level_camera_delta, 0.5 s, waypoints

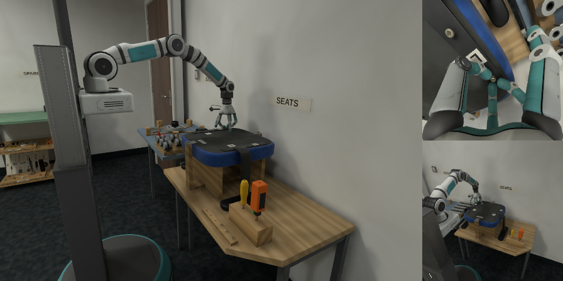R 101 351 1409, 2 100 -4, 88 0 47, 16, tips 0 -16 132, 89 -29 145, 10 13 132, -9 12 132, -90 -29 145. Base. Camera 608, 0 30 96, 100 -1 0

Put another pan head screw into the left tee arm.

R499472492501500500502t500500500i509497495m500500500r499502501l491497495 B500500500
